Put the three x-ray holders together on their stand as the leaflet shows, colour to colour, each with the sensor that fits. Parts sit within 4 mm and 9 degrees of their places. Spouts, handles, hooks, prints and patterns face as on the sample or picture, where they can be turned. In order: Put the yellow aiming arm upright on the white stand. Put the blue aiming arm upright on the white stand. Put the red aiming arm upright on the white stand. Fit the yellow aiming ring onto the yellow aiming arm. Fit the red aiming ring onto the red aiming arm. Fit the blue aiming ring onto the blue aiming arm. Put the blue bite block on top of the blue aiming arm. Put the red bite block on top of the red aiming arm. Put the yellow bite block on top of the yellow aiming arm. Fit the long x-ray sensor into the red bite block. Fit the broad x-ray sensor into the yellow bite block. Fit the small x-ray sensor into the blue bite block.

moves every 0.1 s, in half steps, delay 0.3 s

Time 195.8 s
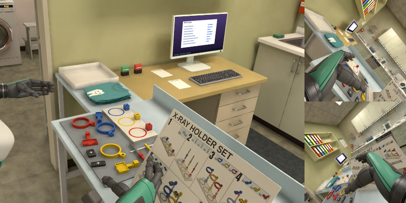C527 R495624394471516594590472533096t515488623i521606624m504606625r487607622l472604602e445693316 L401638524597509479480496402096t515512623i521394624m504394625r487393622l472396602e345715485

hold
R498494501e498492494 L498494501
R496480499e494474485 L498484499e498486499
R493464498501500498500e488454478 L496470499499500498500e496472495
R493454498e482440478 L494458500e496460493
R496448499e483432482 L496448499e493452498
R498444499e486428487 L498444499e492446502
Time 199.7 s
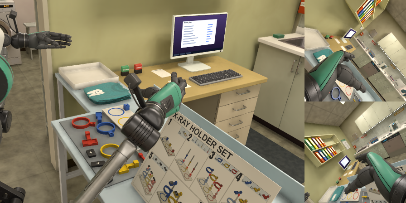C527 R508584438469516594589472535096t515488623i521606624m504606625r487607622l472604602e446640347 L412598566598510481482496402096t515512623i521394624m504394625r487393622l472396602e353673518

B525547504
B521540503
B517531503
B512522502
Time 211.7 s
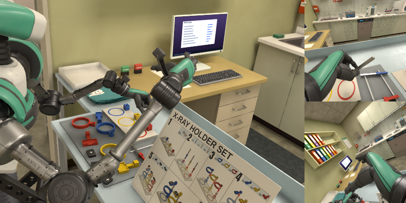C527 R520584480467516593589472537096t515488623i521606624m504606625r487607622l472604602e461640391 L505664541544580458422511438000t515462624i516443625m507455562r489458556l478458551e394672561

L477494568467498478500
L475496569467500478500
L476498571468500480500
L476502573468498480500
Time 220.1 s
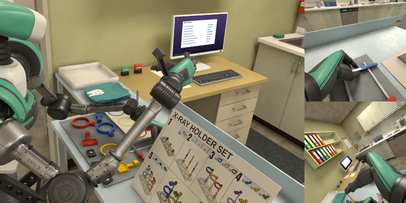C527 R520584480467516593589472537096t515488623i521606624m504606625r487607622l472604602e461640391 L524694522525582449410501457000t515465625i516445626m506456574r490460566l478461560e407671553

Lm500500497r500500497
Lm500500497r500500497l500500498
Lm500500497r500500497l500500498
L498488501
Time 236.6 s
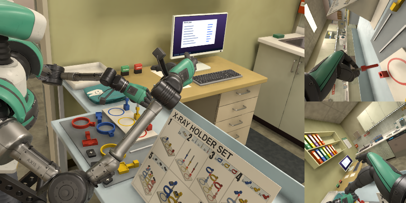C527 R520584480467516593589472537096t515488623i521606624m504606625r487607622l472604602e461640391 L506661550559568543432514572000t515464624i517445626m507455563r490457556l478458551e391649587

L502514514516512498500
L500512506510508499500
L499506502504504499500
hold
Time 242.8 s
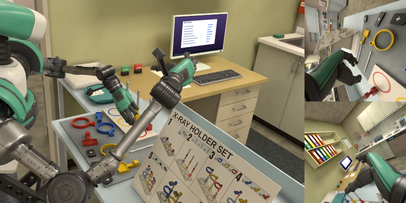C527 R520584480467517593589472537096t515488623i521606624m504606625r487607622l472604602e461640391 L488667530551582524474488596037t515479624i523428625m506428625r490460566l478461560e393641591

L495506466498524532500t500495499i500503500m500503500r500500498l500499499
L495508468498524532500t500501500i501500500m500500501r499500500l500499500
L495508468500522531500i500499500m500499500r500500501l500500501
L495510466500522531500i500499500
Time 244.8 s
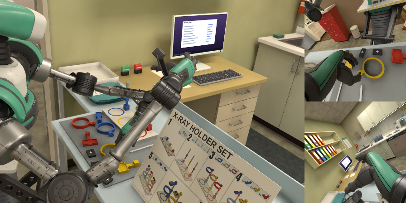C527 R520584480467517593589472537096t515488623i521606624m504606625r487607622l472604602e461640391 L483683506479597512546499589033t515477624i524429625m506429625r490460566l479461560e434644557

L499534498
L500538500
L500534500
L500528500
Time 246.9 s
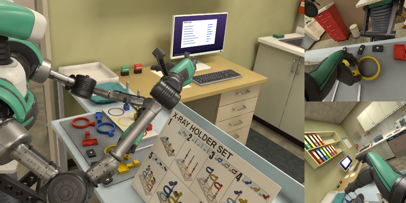C527 R520584480467516593589472537096t515488623i521606624m504606625r487607622l472604602e461640391 L483690505479597512546499589035t515479625i524429625m506429625r490459565l479461559e434646555

L500482500e506484507
hold
L500500500
hold
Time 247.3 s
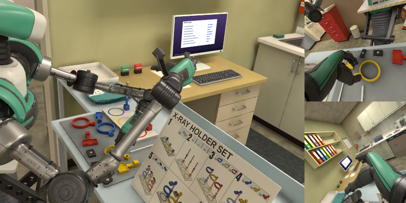C527 R520584480467517593589472537096t515488623i521606624m504606625r487607622l472604602e461640391 L483681505479597512547499588034t515478625i524429625m506429625r490459566l479461560e435641558

L502500499t500498500i500502500m500502500
L512502497t500495499r500500499
L521506492t500498500r500501500
L523512492500498500500t500496500m500501500
L517514493t500501500
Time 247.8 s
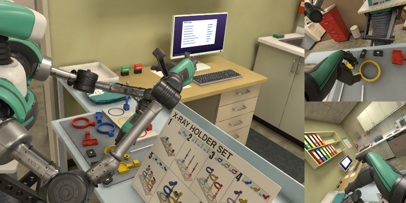C527 R520584480467516593589472537096t515488623i521606624m504606625r487607622l472604602e461640391 L483681505479597512546499589033t515477625i524429625m506430625r490459566l479461560e436641558

L510508497
hold
hold
L498502501
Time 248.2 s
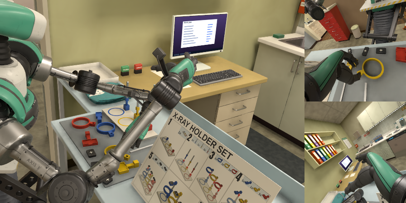C527 R520584480467516593589472537096t515488623i521606624m504606625r487607622l472604602e461640391 L487683504478597512546499589027t515474624i524431625m506431625r490460566l479461560e438640554

L498510501498500501500
L500520500
L500532500
L498540501
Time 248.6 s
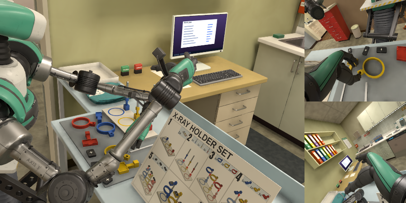C527 R520584480467517593589472537096t515488623i521606624m504606625r487607622l472604602e461640391 L487684504479597512546499589029t515475624i524431625m506432625r490460566l479461560e438640553

L498536501
L499528498
L499520498
L498512501
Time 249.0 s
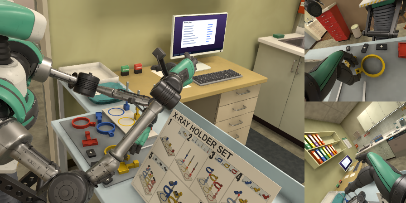C527 R520584480467516593589472537096t515488623i521606624m504606625r487607622l472604602e461640391 L487691504478597511546500589029t515475624i524431625m506432625r490460566l479461560e438642552

L500506500
Lm500499500
hold
L499504502m500499501
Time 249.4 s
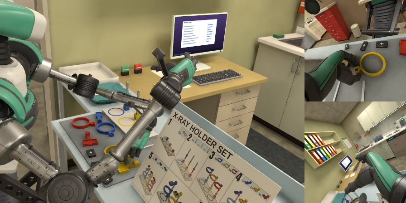C527 R520584480467516593589472537096t515488623i521606624m504606625r487607622l472604602e461640391 L487694503478597511546500589029t515475624i524431625m506432625r490460566l479461560e437643551

hold
Lt500498500i500502500m500501501
Lt500496500i500504500m500504500
Lt500496500i500504500m500505500
Lt500496500i500504500m500505500
Lt500496500i500504500m499505500
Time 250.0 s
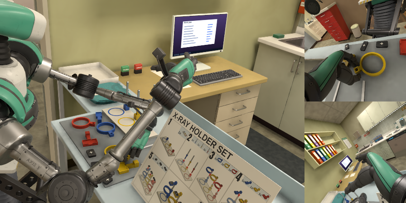C527 R520584480467516593589472537096t515488623i521606624m504606625r487607622l472604602e461640392 L487694503479597510546501589028t515475624i524431625m507432625r490460566l479461560e437643551

Li500504500m500505500
Lt500499500i500505500m500505500
Li499500500m500501500
Lt501493498i499502499m499502498r500499499l500500499
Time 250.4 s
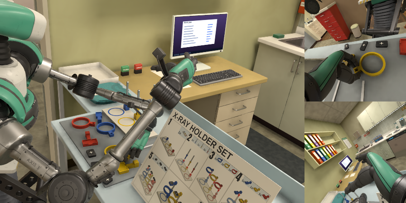C527 R520584480467516593589472537096t515488623i521606624m504606625r487607622l472604602e461640391 L487695504478597511546501589018t515470624i524437625m507437625r490460566l479461560e437644551

Lt501487496i499504498m499504497r500500497l500500497
Lt501485496i499506498m500506497l501500497
Lm500506498r500500497
Lr500500497l501499497
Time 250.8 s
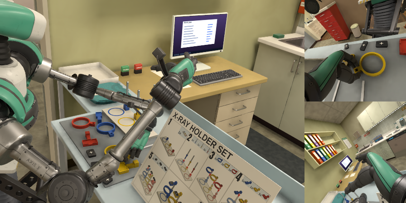C527 R520584480467516593589472537096t515488623i521606624m504606625r487607622l472604602e461640391 L487695504479597511546500589016t515469624i523438625m506439625r490460566l479461559e437644551

Lr500500497
Lr500500497l500500498
L500496500r500500497l500500498
L500478500
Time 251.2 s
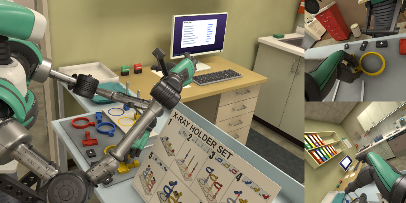C527 R520584480467516593589472537096t515488623i521606624m504606625r487607622l472604602e461640391 L487695504479597511546500589014t515468624i523438625m506439625r490460561l479460555e437644551

L501458502
L500436506500492500500t501488496r499499498l500499499
L500422516501484502500e497478534
L504414536501476502500e492472546
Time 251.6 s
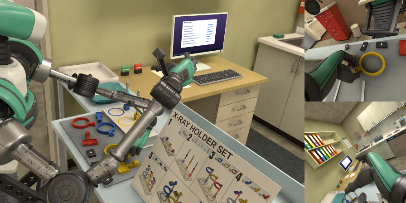C527 R520584480467516593589472537096t515488623i521606624m504606625r487607622l472604602e461640391 L487692504479597511546500589014t515468624i523438625m506439625r491460558l479460553e437643552

L504412553498472501500r500498499l500499499
L504418567498470501500
L504428576501468502500
L506438581501466502500
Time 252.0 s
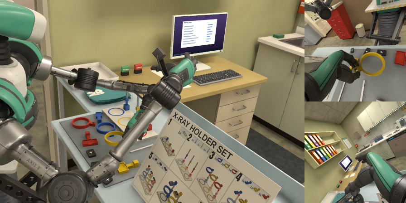C527 R520584480467516593589472537096t515488623i521606624m504606625r487607622l472604602e461640391 L488676509477597508534500594014t515468624i523438625m506439625r490459557l478459552e436639558

L506446583501466502500
L507452587500466500500
L508456589500466500500
L507462592500466500500e468476542
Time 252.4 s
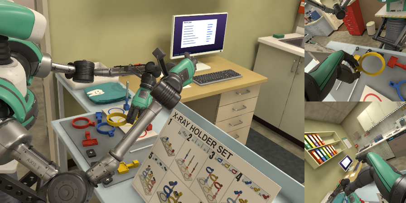C527 R520584480467516593589472537096t515488623i521606624m504606625r487607622l472604602e461640391 L489661525476597502510500599014t515468624i523438625m506439625r490458556l478458551e431634570

L507466593501466502500e469474538
L508470595502466501500
L508474597502466499500
L507478600500466500500
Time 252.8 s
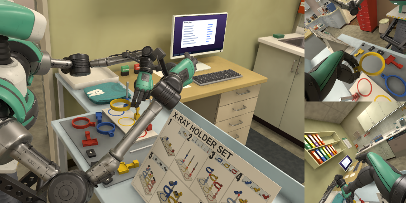C527 R520584480467516593589472537096t515488623i521606624m504606625r487607622l472604602e461640391 L490652543476597496485500599014t515468624i523438625m506439625r490458556l478458551e424630579

L507484600500468500500
L507492593500472500500
L506500581502476499500
L504510559502480499500t500488496r500499499
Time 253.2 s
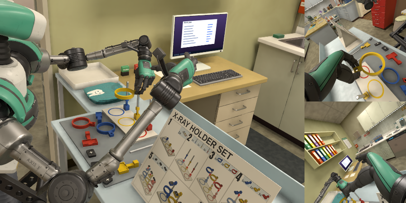C527 R520584480467516593589472537096t515488623i521606624m504606625r487607622l472604602e461640391 L492647564477597490461500592014t515468624i523438625m506439625r490458556l478458551e419626585

L502518537502486499500
L501514518
L500504506500498500500
hold
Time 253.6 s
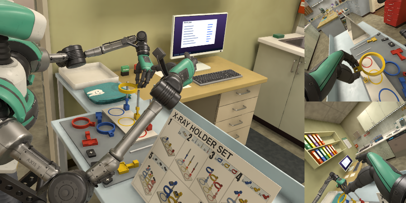C527 R520584480467517593589472537096t515488623i521606624m504606625r487607622l472604602e461640391 L493648579479597487446500584014t515468624i523438625m506439625r490457556l478458551e416624587

hold
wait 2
L499504498
L498510499498498501500
L498512499
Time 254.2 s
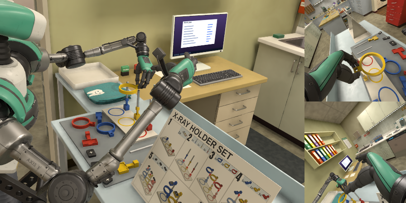C527 R520584480467517593589472537096t515488623i521606624m504606625r487607622l472604602e461640392 L493649580480597486445500583014t515468624i523438625m506439625r490457556l478458551e416624587

L498514499
L499516498
L500518500
L498522501
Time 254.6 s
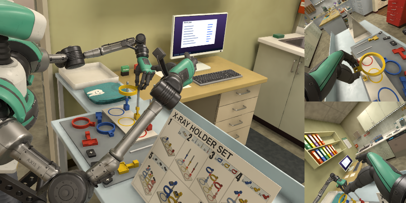C527 R520584480467517593589472537096t515488623i521606624m504606625r487607622l472604602e461640392 L493651580480597485444501583014t515468624i523438625m506439625r490457556l478458551e415625588

L496532499
L498544501
L498554501e492514502
L498560501e492514502
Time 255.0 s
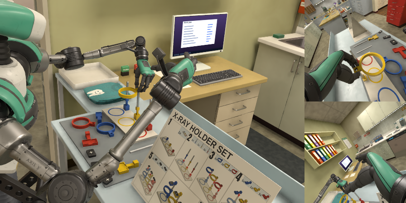C527 R519584480467516593589472537096t515488623i521606624m504606625r487607622l472604602e461640392 L493654580480597485444501583014t515468623i523438625m506439625r490457556l478458551e415626588

L499560502
L499556502500500500500
L498554501
L500548500
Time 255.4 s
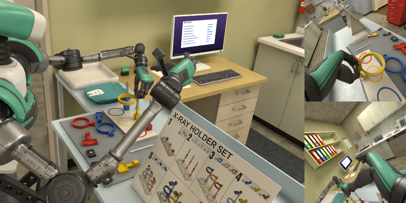C527 R520584480467516593589472537096t515488623i521606624m504606625r487607622l472604602e461640392 L493664580480597485444501583014t515468623i523438625m506439625r490457556l478458551e413629588

L499540502
L499530502
L500524500
hold
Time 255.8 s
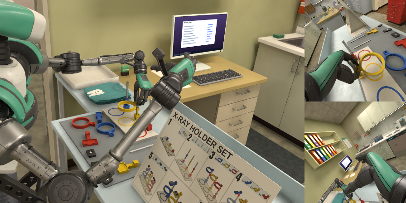C527 R519584480467516593589472537096t515488623i521606624m504606625r487607622l472604602e461640391 L493672580480597485444502583014t515468623i523438625m506439625r490457556l478458551e412632587

L498512501
hold
hold
L500504500t500491498i500505499m500505499
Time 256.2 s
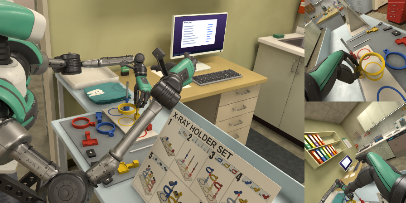C527 R519584480467516593589472537096t515488623i521606624m504606625r487607622l472604602e461640391 L493675580480597485444502583014t515468623i523438625m506439625r490457556l478458551e413633587

L500500500t500497499i500502499m500502499
Lt500501500i500499500m500499500
L500498500t500501500
L505482505t500501500i500498500m500498500
L512462507t500502500i500497500m500497500
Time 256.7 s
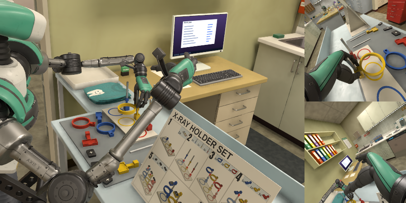C527 R520584480467516593589472537096t515488623i521606624m504606625r487607622l472604602e461640391 L493675580480597485444501583016t515469624i524438625m507439625r490457556l478458551e413633587

L515442508t500506500i500494500m500493500r500501501l500501501
L507434502500504500500i500493500m500493500r500501502
L474444480502514499500t500505500m500495500r500502506l501502505
L436464455502524499500r500501504l501501504
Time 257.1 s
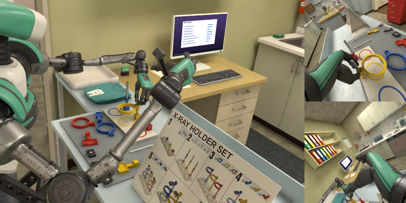C527 R520584480467517593589472537096t515488623i521606624m504606625r487607622l472604602e461640391 L494670581480597485444501583021t515471624i524435625m507435625r490457556l478458551e414631586

L412486445500528500500m500499500l501502504e429508536
L407502447500530500500r500500502l501501503e428504532
L408516451499532502500e433502527
L409524455499534502500r500500502
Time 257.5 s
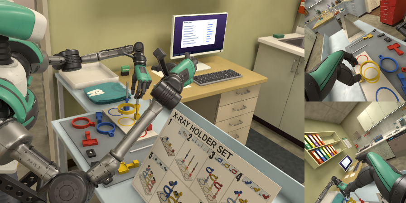C527 R520584480467516593589472537096t515488623i521606624m504606625r487607622l472604602e461640392 L487660575479597489454500589033t515477624i524429625m507429625r490459561l479461555e411629589

L408532459499534502500r500500502l500500501
L409538465500532500500r500500502l500500501
L409548471500532500500r500500502
L413554478498532501500l500499501
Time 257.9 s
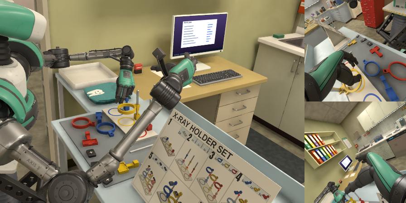C527 R520584480467516593589472537096t515488623i521606624m504606625r487607622l472604602e461640392 L467663566477597495476499597033t515477624i524429625m507429625r490459563l479462558e397630595

L425558492499528502500r500501501
L441560504501522502500
L460552513501514502500
L477538515500510500500
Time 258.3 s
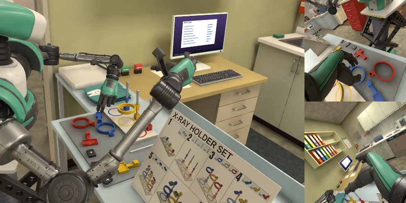C527 R520584480467516593589472537096t515488623i521606624m504606625r487607622l472604602e461640392 L449673560476597500499499600033t515477624i524429625m507429625r490459565l479461559e384627598

L491520511
L497508503
hold
hold
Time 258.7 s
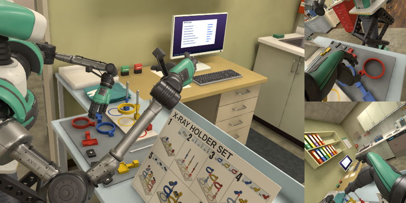C527 R520584480467517593589472537096t515488623i521606624m504606625r487607622l472604602e461640392 L442683563476597503509499600033t515477624i524429625m507429625r490460566l479461560e379626598

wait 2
L500510500t500496500i500504500m500504500
L500522500
L499532498
L502536499t501497500
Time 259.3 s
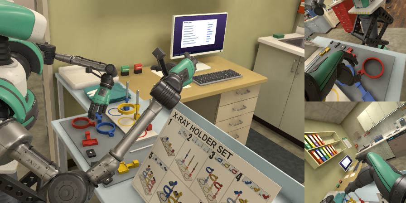C527 R520584480467517593589472537096t515488623i521606624m504606625r487607622l472604602e461640392 L442684563476597503509499600033t515477624i524429625m507429625r490460566l479461560e379626598

L500536500498500501500t500500501
L500528500t500499500i500501500m500502500
L500520500t501493498i500504499m500505499r500499498l500500498
L500512500t500501500i500500501m499500500r500500501l500501500
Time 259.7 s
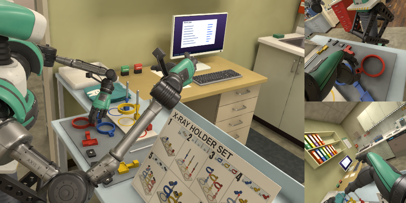C527 R520584480467517593589472537096t515488623i521606624m504606625r487607622l472604602e461640391 L442691563476597503509499600025t515473624i524433625m507433625r490460566l479461560e380629598

Lt500502501i500499501m500498501r500500501l500500501
hold
Lm500499500
hold
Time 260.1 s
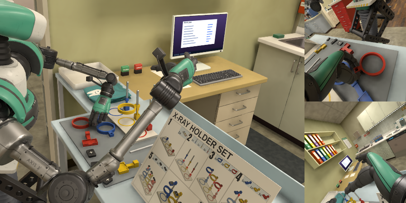C527 R520584480467517593589472537096t515488623i521606624m504606625r487607622l472604602e461640392 L442694563475597502509500600021t515471624i524434626m506435625r490460566l479461559e380631597

Lt500496500i500504500m500504500
Lt500494500i500507500m500505500
Li500507500m500505500
Lm500505500
Lt500498499m500501500
Lt500492498i499505498m500502499r500500499l500500499
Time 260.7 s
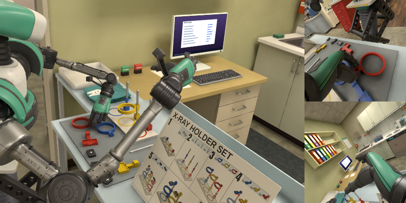C527 R520584480467517593589472537096t515488623i521606624m504606625r487607622l472604602e461640392 L442694563475597502509500600017t515470625i524438626m506437625r490460566l479461560e380631597

Lt501486496i499507497m500504497r500500497l501500497
Lt502483495i499509497m500506497
Lr500500497l501500497
Lr500500497
